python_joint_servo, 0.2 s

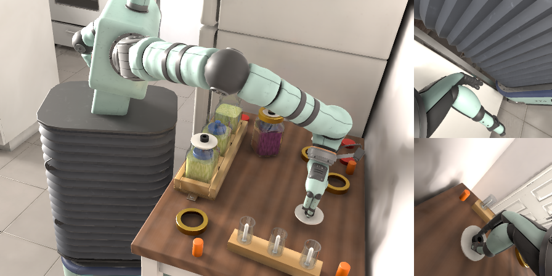R joints 109 76 -123 78 -122 104 -75, 510 -523 877, 0 0 -100, -47 -88 0, 9, tips 13 23 104, 13 52 106, 6 37 58. L joints -44 24 -6 97 96 -40 -96, 53 285 513, 0 0 -100, -65 76 0, 81, tips 13 10 103, 18 -89 104, 3 -89 105. Torso joints 181. Base. Camera 183 -1212 1521, 9 83 -55, 100 -5 8
right.servo_j([1.896, 1.325, -2.145, 1.362, -2.137, 1.822, -1.309])
right.gripper.move(0.009)
right.move_thumb(0.013, 0.023, 0.104)
right.move_index(0.013, 0.052, 0.106)
right.move_middle(0.006, 0.037, 0.058)
left.servo_j([-0.761, 0.414, -0.101, 1.699, 1.675, -0.699, -1.675])
left.gripper.move(0.081)
left.move_thumb(0.013, 0.010, 0.103)
left.move_index(0.018, -0.089, 0.104)
left.move_middle(0.003, -0.089, 0.105)
torso.move(0.181)
base.move(0.000, 0.000, 0.000)

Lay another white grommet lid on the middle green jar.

right.servo_j([2.020, 1.385, -2.170, 1.583, -2.164, 1.979, -1.190])
right.gripper.move(0.000)
right.move_thumb(0.014, 0.034, 0.102)
right.move_index(0.015, 0.040, 0.102)
right.move_middle(0.006, 0.037, 0.056)
left.servo_j([-0.760, 0.414, -0.101, 1.699, 1.674, -0.698, -1.674])
